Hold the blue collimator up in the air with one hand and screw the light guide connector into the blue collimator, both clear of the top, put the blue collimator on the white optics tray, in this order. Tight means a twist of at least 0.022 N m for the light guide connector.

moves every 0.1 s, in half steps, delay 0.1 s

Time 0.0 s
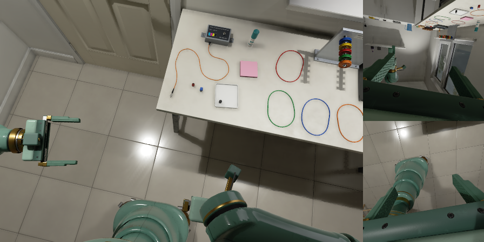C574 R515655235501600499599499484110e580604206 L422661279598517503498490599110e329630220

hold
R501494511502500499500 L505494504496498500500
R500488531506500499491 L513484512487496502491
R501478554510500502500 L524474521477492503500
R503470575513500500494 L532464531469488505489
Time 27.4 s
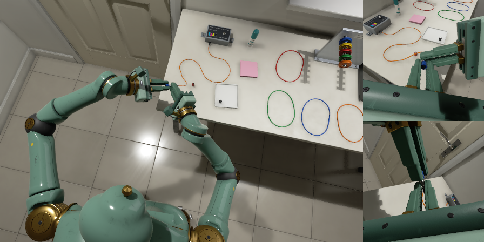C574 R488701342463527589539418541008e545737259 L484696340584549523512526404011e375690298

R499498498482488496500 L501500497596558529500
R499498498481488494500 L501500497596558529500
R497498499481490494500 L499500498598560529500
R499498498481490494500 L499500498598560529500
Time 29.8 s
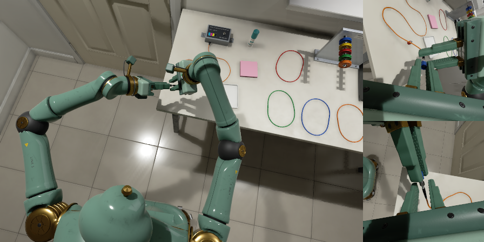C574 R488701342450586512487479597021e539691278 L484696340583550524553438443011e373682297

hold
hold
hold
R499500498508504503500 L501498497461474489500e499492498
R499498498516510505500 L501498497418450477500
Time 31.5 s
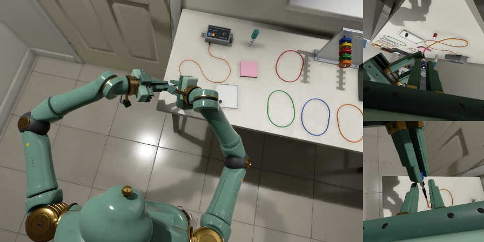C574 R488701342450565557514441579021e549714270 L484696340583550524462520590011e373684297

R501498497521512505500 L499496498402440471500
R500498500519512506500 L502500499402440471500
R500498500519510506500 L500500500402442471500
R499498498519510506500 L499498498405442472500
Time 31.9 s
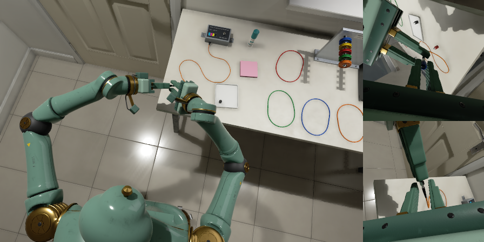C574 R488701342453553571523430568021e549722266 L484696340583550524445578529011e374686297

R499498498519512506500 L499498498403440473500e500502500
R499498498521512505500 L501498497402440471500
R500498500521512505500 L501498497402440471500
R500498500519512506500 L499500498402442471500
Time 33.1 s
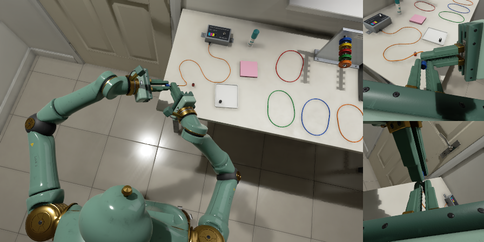C574 R488701342464525590539416538008e545738258 L484696340583550524518516403011e375690298

R499498498481488494500 L499498498593556529500
R499498498481488494500 L501498497596558529500
R499498498481488494500 L499498498596560529500
R499498498481490494500 L499498498596560529500
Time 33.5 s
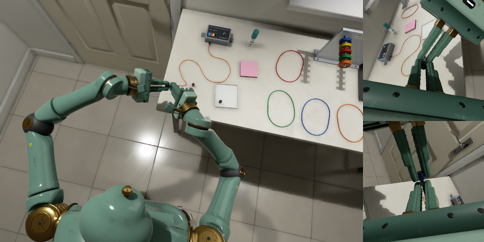C574 R488701342458538583532421552008e548731262 L484696340583550524476571434011e374688298

R499498498481490494500 L499500498598560529500
R499500498481488494500 L499500498598560529500
R499498498481488494500 L499500498598560529500
R499498498483490493500 L499498498596558529500
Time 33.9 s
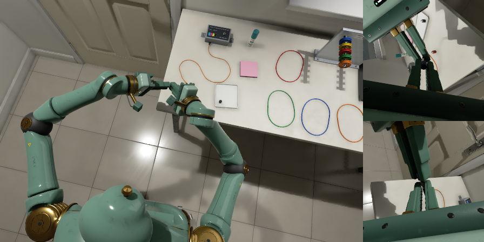C574 R488701342453551572524429566008e549723266 L484696340583550524446583514011e374686298

R499498498483490493500e495472516 L499498498596558529500
R499498498481488494500 L499500498599560530500
R499498498481488494500 L499500498596560529500e496486497
R499498498481490494500 L499500498596560529500
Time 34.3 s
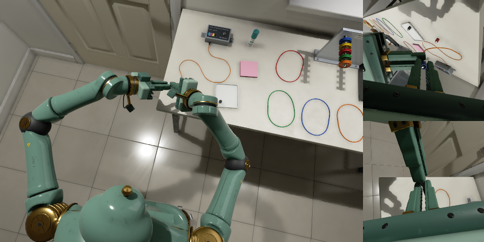C574 R488701342450563560515438577008e549716269 L484696340583550524456533583011e374685297

R499498498484490495500 L499498498596560529500
R499498498484490495500 L499500498596560529500
R501498497481490494500 L499500498596560529500
R501498497481488494500 L499498498598560529500
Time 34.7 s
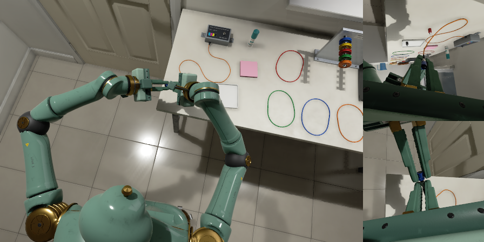C574 R488701342448572546506449586008e548709272 L484696340583550524498459591011e373683297

R499498498481488494500 L499498498596560529500
R499498498481490494500 L500498500598560529500
R501498497483490493500 L501498497597560527500
R501498497483488493500 L501498497598560529500
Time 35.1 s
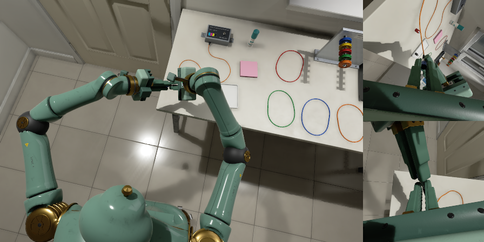C574 R488701342448580530496463593008e544700275 L484696340583550524542415532011e373682297

R499498498481488494500 L499498498596560529500
R499498498484490495513 L499498498590556526500
R499498498491494496500 L499498498556536516500
L501498497
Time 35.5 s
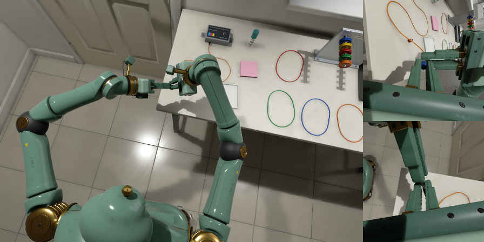C574 R488701342449585514487476596020e540692278 L484696340583550524555432451011e373682297

L501498497503502501500
hold
R499500498
L501498497502500499500
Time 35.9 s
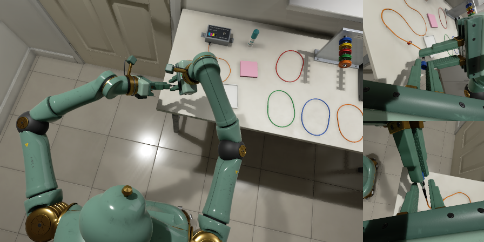C574 R488701342450586513486477596021e539691278 L484696340583550523553438442011e373682297

hold
hold
R499498498508504503500 L500498500459474490500e499492498
R499498498516510505500 L500498500418450477500
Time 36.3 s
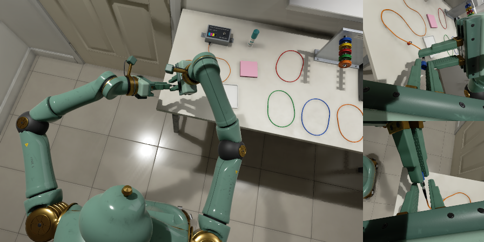C574 R488701342450586513486477596021e539692278 L484696340584550524553439441011e373682297

R502496499519512506500 L501498497405442472500
R500498500519512506500 L499500498402440471500
R499498498519512506500 L499500498402440471500
R499498498519510506500 L499498498404442471500
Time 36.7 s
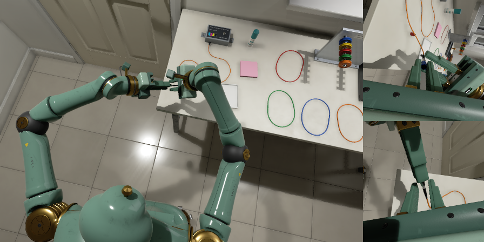C574 R488701342449581528495465593021e544699276 L484696340583550524547413516011e373682297

R500498500519510506500 L501496497405442472500
R500498500519512506500 L499498498405442472500e500496500
R502498499519512506500 L499500498402440471500
R499498498519510506500 L499498498402440471500
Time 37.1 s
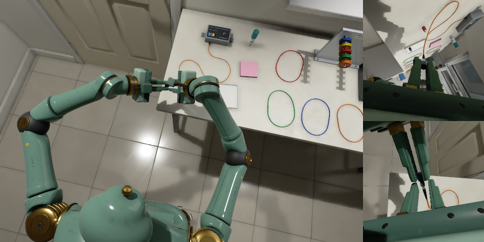C574 R488701342448574544504452587021e548706273 L484696340583550524508446584011e373683297

R499498498519510506500 L501498497402440471500
R500498500519512506500 L502500499403440473500
R500498500519512506500e499540485 L499500498403442473500
R499498498519512506500 L499498498404440471500
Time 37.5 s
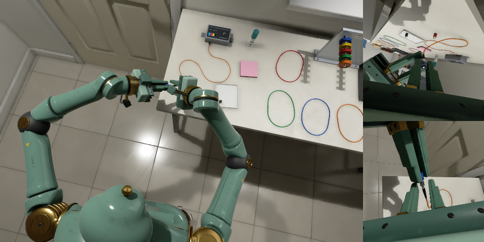C574 R488701342450563560515439577021e549716269 L484696340583551524458529586011e374684297

R499498498519512506500 L499496498404440471500
R502500499519510506500 L499498498402440471500
R502498499521510505500 L500500500400440472500
R500498500521512505500 L502498499403442473500
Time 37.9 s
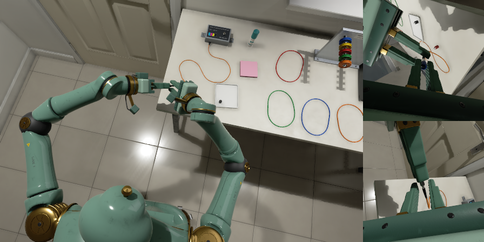C574 R488701342453553570523430568021e549722266 L484696340583550524445578530011e374686297

R499498498519512506500 L501498497405442472500
R499498498519512506500 L499498498402440471500e497504499
R500498500519512506500 L499498498402440471500
R500498500519512506500 L499498498403442473500
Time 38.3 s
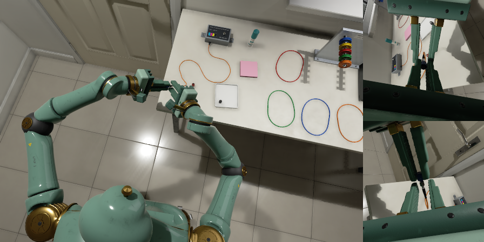C574 R488701342458540581531422554021e548729263 L484696340583550524468578447011e374687298

R502498499519512506500 L501500497402442471500
R501498497518510504479 L500498500410446474500
R499498498513506503500 L499498498444466484500
L501498497481488494500
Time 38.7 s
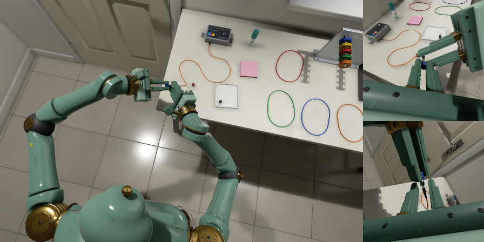C574 R488701342463527589538417540009e546737259 L484696340583550523514523404011e375689298

hold
L501500497505504502500
R499500498492496497500 L501500497539526511500
R499500498484490495500 L501498497579548522500
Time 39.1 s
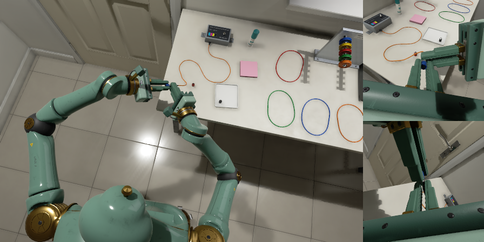C574 R488701342464525590539416538008e545738258 L484696340583550524518516403011e375690298

R497498499481488494500 L499498498595556528500
R497498499481488494500 L501498497598558529500
R497500499481488494500 L501498497596560529500
R497498499481490494500 L501498497596560529500
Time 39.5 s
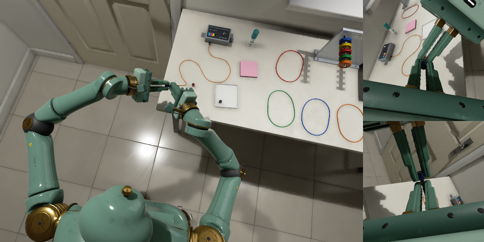C574 R488701342459538583532421552008e548731262 L484696340584549524477572434011e374688298

R497498499481490494500 L501498497596560529500
R496500497481488494500 L500500496598560529500e497484499
R497500499481488494500 L501500497598560529500
R497498499481488494500 L501500497596560529500
